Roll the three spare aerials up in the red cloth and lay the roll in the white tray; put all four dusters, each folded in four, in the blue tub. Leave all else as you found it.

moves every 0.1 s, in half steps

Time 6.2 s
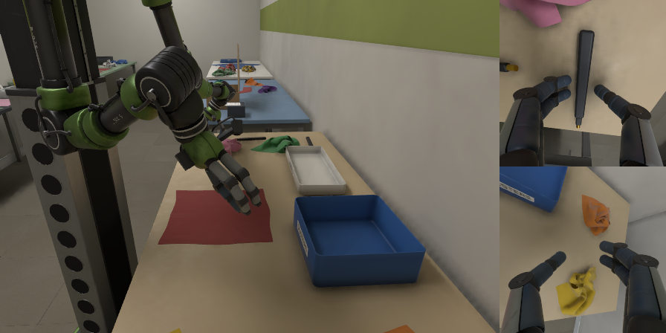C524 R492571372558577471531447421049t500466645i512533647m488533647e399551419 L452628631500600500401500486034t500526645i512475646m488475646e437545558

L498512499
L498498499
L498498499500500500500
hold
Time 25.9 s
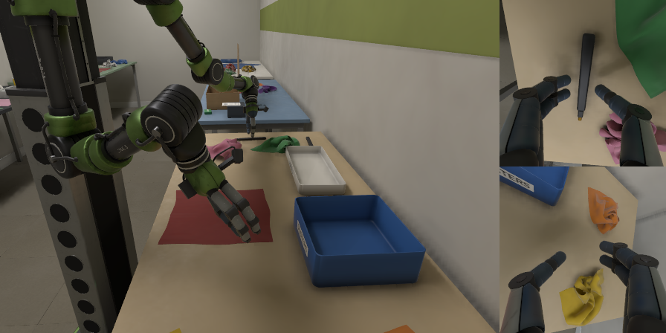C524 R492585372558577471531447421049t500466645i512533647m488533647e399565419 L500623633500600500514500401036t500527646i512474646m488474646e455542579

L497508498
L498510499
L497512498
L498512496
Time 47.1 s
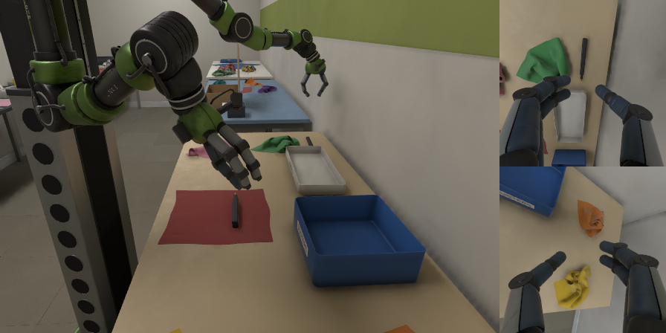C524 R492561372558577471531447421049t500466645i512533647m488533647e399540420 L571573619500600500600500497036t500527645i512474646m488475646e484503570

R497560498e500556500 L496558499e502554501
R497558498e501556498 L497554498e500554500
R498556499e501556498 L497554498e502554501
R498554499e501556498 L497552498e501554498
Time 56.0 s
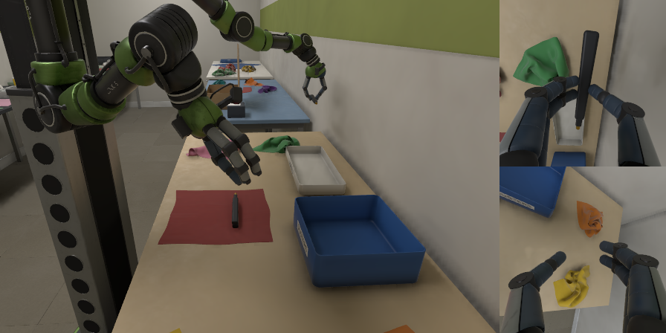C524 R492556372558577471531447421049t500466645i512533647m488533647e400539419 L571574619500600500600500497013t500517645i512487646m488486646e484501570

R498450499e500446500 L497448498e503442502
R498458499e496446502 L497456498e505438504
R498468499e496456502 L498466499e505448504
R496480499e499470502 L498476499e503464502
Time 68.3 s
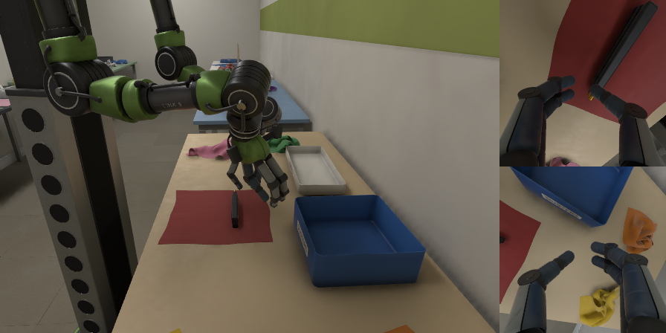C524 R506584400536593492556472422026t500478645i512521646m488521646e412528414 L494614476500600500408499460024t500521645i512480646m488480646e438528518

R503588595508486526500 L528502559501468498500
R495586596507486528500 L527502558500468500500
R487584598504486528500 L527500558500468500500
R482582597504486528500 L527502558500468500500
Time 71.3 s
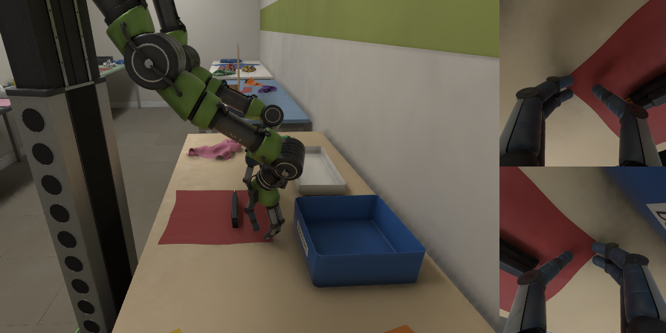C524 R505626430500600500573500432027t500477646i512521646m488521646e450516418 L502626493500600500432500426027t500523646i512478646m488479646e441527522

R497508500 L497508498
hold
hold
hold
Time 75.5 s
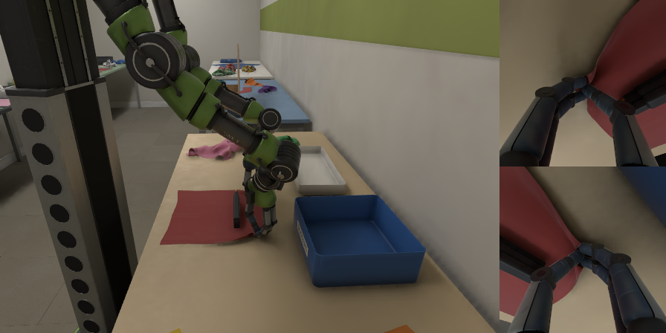C524 R503628432500600500573500432000t500493645i512503646m488503646e450516419 L501628490500600500432500426000t500507645i512497646m488501645e441527521

Lt500472482i500522487m500519489
Rt500527483 Lt500473483i500522488m500517490
Rt500525484 L497502500
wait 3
R496498499 L497498500
R494494501500500497500 L494494501500500497500
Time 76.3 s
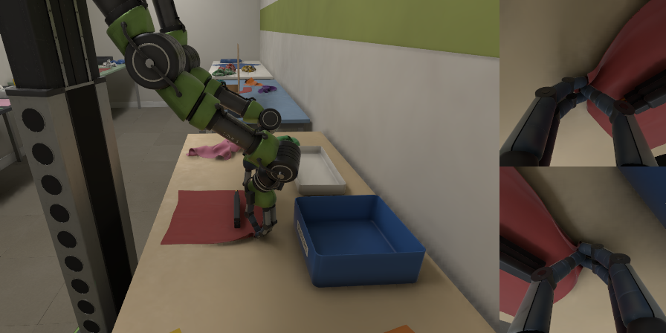C524 R503628432500600500573500432000t500495644i512503646m488503646e449516419 L501628491500600500432500426000t500506644i512497646m488503644e441527521

R493488500499500494500 L493488502501500496500
R491480498500500493500 L492480501500500493500
R488474499500500490500t500524485i500483489 L487474500500500490500
R487470498501500488500 L484472501501500488500
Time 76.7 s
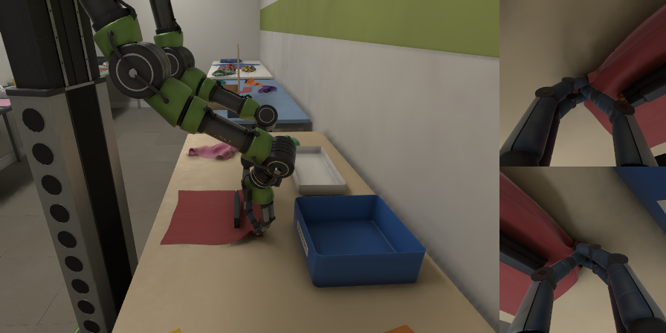C524 R502625432505600500573496432000t500496644i512499645m488503646e441521418 L500625491505600500432503426000t500506644i512497646m488503644e436528522

R483470500501500486500 L480470500501500486500
R478472499501500486500i500484490 L477472500501500486500
R474474498499500484500 L474474501499500484500
R471476498499498484500 L473476500500500483500
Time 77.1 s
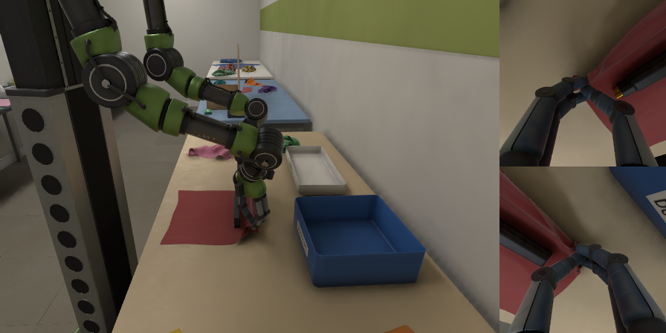C524 R499621432513599500573491432000t500496644i512499645m488503646e428525418 L496621491513599500433509426000t500506644i512497646m488503644e426529525

R470478500500500483500 L471480498500500483500
R470482500502500484500 L468482499502500484500
R471486498501500486500 L470486500501500486500
R474490498500500487500 L473490500500500487500
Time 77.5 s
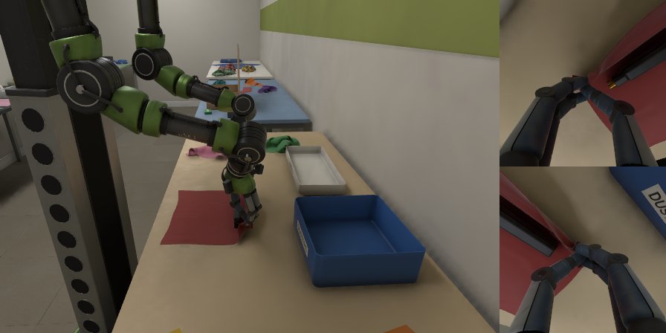C524 R494618432521598500572485432000t500496644i512499645m488503646e416528418 L492618491521598501434515427000t500506644i512497646m488503644e416529528

R476494499501500488500 L478494499500500490500
R480494500500500490500 L480494500500500490500
R486496499500500493500 L486494499
R488496499499500494500 L487496500499500494500
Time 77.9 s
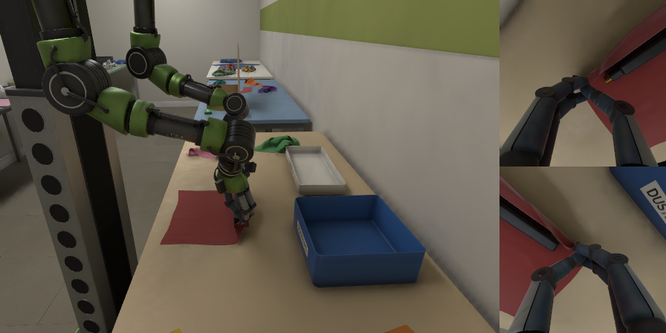C524 R492617432526596501571481432000t500496644i512499645m488503646e409529417 L489617491526596501435519427000t500505644i512497646m488503644e411528530

R490498500 L493498500
hold
hold
hold
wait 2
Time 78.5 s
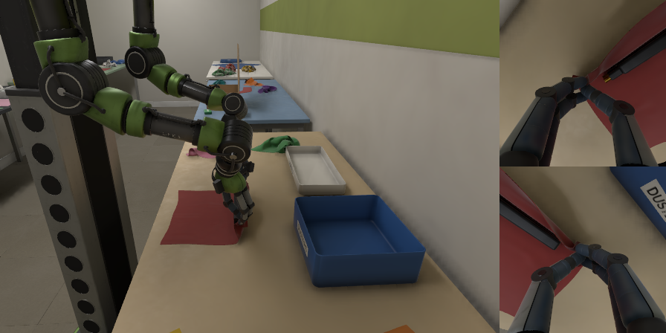C524 R491617432527596500571480432000t500496644i512499645m488503646e407529417 L489617490527596501435519426000t500505644i512497646m488503644e410528531

R496498499501500498500 L494498501501500498500
R493500500 L493500500501500496500
R488500499501500496500 L487500500502500494500
R483500500500500493500 L483500500500500493500
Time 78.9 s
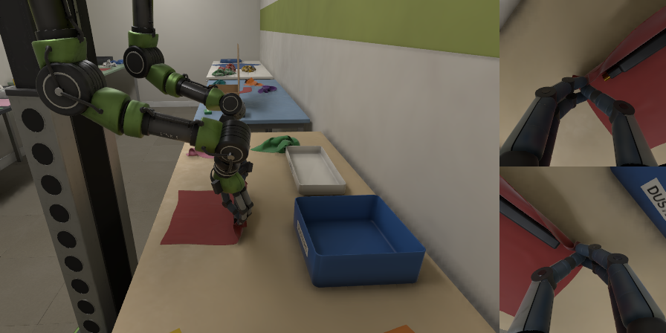C524 R490617431529596501571479432000t500496644i512499645m488503646e406529417 L488617491529596502435521427000t500505644i512497646m488503644e408528531

R478500499500500490500 L478500499500500490500
R476500499501500488500 L474502498500500490500
R471502498500500487500 L471502498500500487500
R468504499501500486500 L468504499500500487500
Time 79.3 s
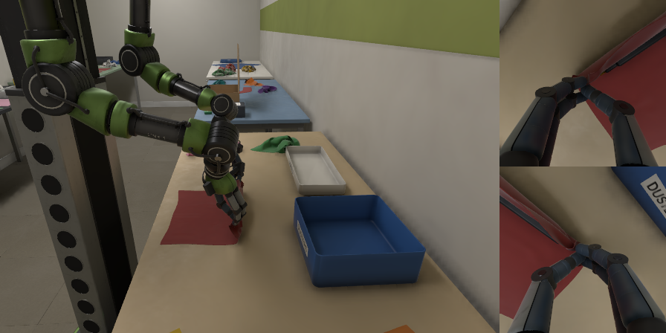C524 R486617431535594501569475432000t500496644i512499645m488503646e400529417 L484617490535594502437525427000t500505644i512498646m488503644e404527534

R468508499501500486500 L468506499501500486500
R468510499501500486500 L467510500501500486500
R467514498501500486500 L468512499501500486500
R467514498501500486500 L467516500501500486500
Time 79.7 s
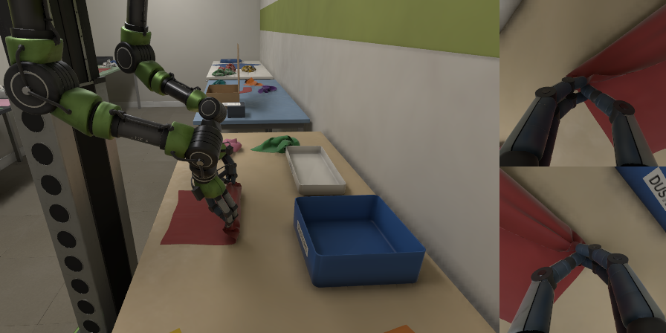C524 R481619431542591502567470432000t500496644i512499645m488503646e392528417 L479619490542591502439530427000t500505644i512498646m488503644e399525539

R471518498500500487500 L471518498500500487500
R476520499498500489500 L474522501498500489500
R480520500500500490500 L480520500500500490500
R483518500500500493500 L486518499499500492500
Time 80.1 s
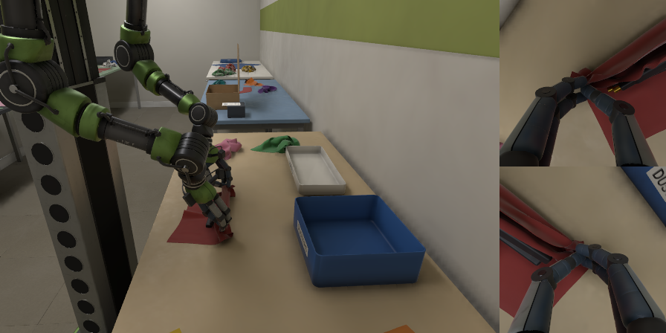C524 R477622431548588502565466432000t500496644i512499645m488503646e386528417 L475622490548588502441534427000t500505644i512498646m488503644e397524543

R488516499500500493500 L487516500
R493512500 L493512500501500496500
hold
L497502500
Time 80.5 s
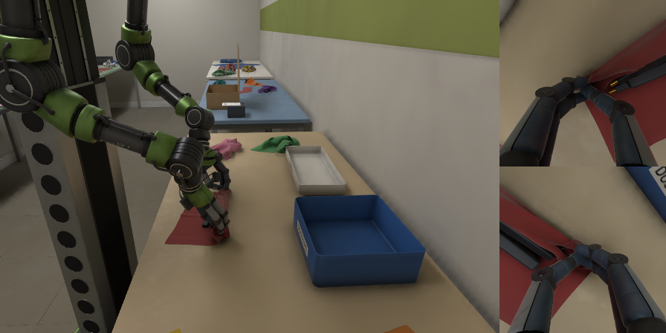C524 R477624431550587502564464432000t500496644i512499645m488503646e385527417 L474624490550587502442535427000t500505644i512498646m488503644e398523544

hold
R497500500
hold
hold
R501494498 L500494500
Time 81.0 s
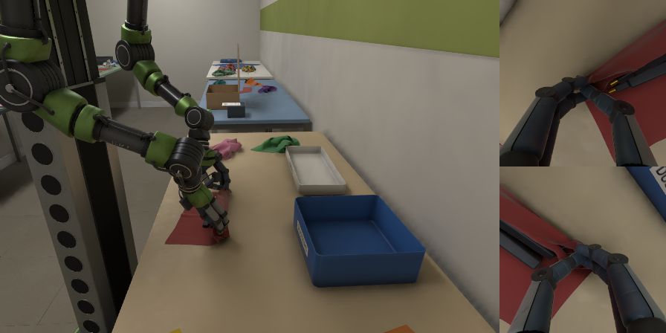C524 R476624431550587502564464432000t500496644i512499645m488503646e384527417 L474624490550587502442536427000t500505644i512498646m488503644e398523544

R506488499500500503500 L503488500499500502500
R507478500 L507478500499500504500
R510470500499500504500 L510470500
R513462500500500507500 L514462501501500506500
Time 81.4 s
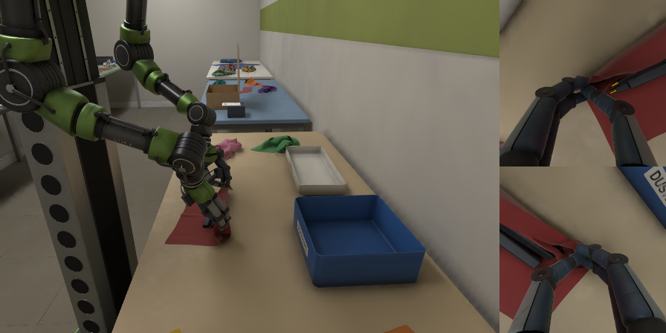C524 R477620431548588502565466432000t500496644i512499645m488503646e385527417 L475620490548588502441534427000t500505644i512498646m488503644e397523544

R517456500500500507500 L517456500500500507500
R524450501498500509500 L523450500500500510500
R529448502500500510500 L530448500500500510500
R539452502500500513500 L539452502500500510500
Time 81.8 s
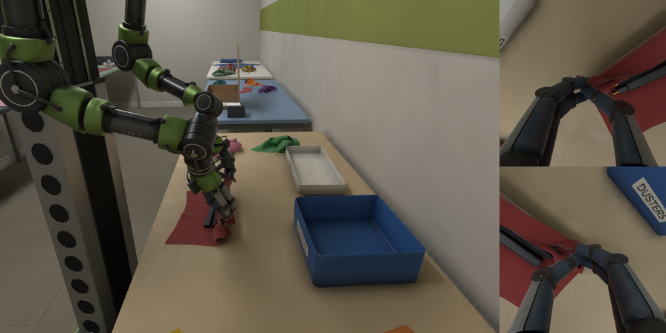C524 R481613431544590501567469432000t500496644i512499645m488503646e387528417 L479613490544590502439531427000t500505644i512498646m488503644e396524541

R548458503500500513500 L548458503500500513500
R553468503499500514500 L553466503499500514500
R558474503499500514500 L559474502499500514500
R560488503498500516500 L560488503501500516500
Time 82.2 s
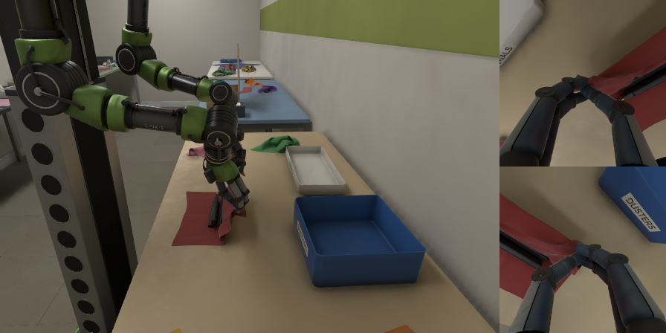C524 R490607431536593501569474432000t500496644i512499645m488503646e397529417 L488607490536593501437526427000t500505644i512497646m488503644e401526535

R560502503500500517500 L560502503500500517500
R559516502500500517500 L558516503500500517500
R556526502500500517500 L555526504500500517500
R553532500500500517500 L552532504500500517500
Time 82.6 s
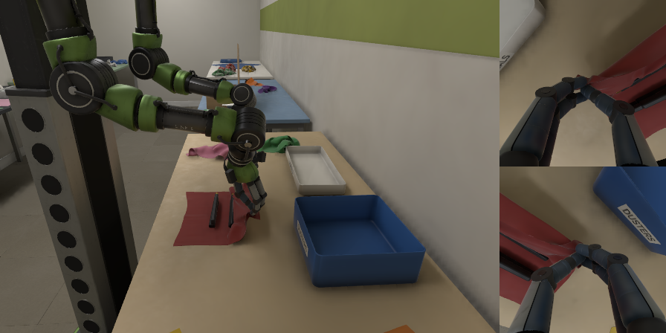C524 R500610432527596501571481432000t500496644i512499645m488503646e413528418 L497610491527596501435519427000t500505644i512497646m488503644e413528529

R549536502500500517500 L549536505500498517500
R542542501498500519500 L542542504498498519500
R536546499498500519500 L535548504500500520500
R527546500498500519500 L528548503500500520500t500475484
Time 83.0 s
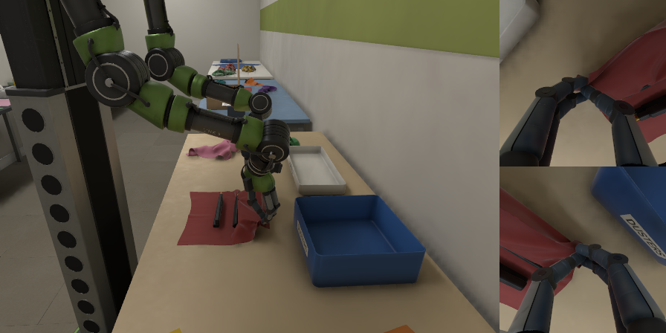C524 R507618432516599500573488432000t500496644i512499645m488503646e430525418 L504618491516599501433512426000t500505644i512497646m488503644e427529525

R521544498500500517500 L520544503500500517500
R516538499499500514500 L514536501499500514500
R510530500500500513500 L512530501499500512500
R507522500500500510500 L507522500500500510500
